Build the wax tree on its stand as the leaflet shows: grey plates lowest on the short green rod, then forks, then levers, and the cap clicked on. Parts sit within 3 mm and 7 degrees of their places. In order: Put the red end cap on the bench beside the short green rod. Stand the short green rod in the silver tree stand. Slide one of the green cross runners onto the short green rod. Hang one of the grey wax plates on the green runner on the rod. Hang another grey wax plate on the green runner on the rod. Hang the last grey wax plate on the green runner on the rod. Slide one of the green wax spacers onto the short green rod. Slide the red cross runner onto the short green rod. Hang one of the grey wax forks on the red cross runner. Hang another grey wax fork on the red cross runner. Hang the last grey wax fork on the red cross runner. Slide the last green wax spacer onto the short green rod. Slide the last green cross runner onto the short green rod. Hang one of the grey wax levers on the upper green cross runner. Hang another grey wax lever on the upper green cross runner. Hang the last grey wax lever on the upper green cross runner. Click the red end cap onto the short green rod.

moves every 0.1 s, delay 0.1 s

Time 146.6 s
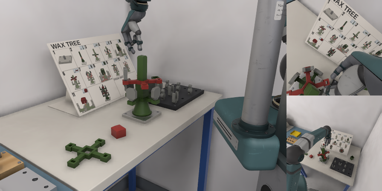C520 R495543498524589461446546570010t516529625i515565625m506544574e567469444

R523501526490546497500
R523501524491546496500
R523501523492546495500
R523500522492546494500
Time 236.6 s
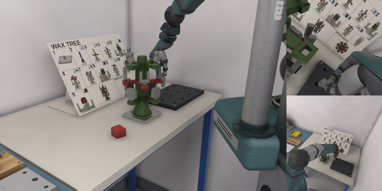C520 R519569516522595480436530571003t515533624i516558626m507544567e575467448

R494434490480544500500
R494441489481546498500
R494451488483547496500
R495466487485546494500
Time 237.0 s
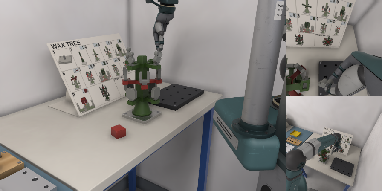C520 R515540509495585447495553585003t515533624i516558626m507544567e577465444

R495482487487543492500
R495493489489536491500
R496499492493525493500
R498503495496515495500
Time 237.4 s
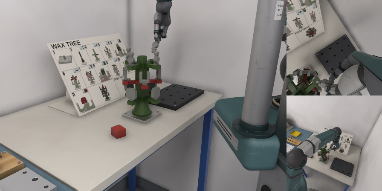C520 R513535505475578443542562566003t515533624i516558626m507544567e574466446

R500506497
R500508499
R500507500
R500504500
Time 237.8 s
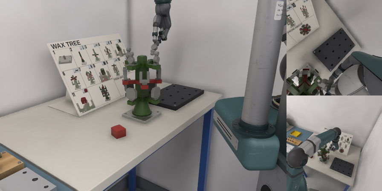C520 R512538504473578443547562563003t515533624i516558626m507544567e574467446

hold
hold
hold
R500503500
R500506500499500499500
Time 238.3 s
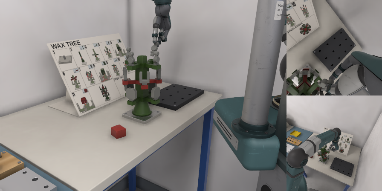C520 R512539504473578443546562563003t515533624i516558626m507544567e573467446

R500509500
R500509500
R501507501
R502505502500501500500
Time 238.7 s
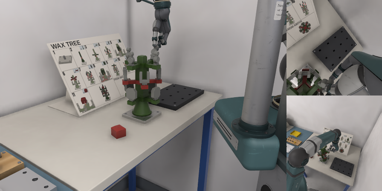C520 R513542504474577442547563562003t515533624i516558626m507544567e573468447

R501505502
R500504500500500500500
R498502496500499500500
R496500494500498500500
